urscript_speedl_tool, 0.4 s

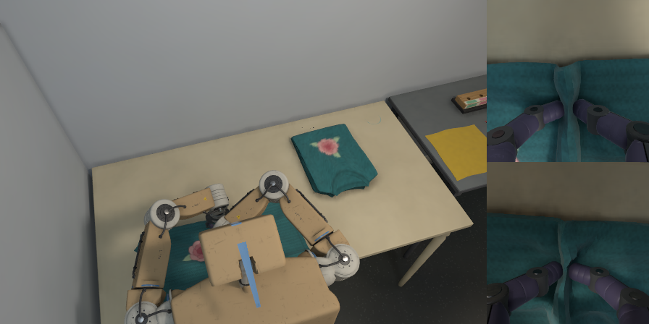R -81 1393 565, 0 100 0, -96 0 -28, 3, tips 0 -12 143, 0 8 143. L -133 1392 738, -4 99 14, 96 0 28, 5, tips 0 12 143, 0 -10 143. Base. Camera 1409, -2 80 60, 100 3 0

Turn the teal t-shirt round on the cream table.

speedl(in_tool([0.000, 0.002, -0.010, -0.02, 0.00, 0.00]), a=5) # right
rq_move(255) # right
set_thumb([0.000, 0.035, -0.023]) # right
set_index([0.000, -0.046, -0.035]) # right
speedl(in_tool([0.002, -0.001, -0.009, 0.00, 0.00, 0.00]), a=5) # left
rq_move(255) # left
set_thumb([0.000, -0.032, -0.020]) # left
set_index([0.000, 0.043, -0.035]) # left
set_base([0.000, 0.000, 0.000])
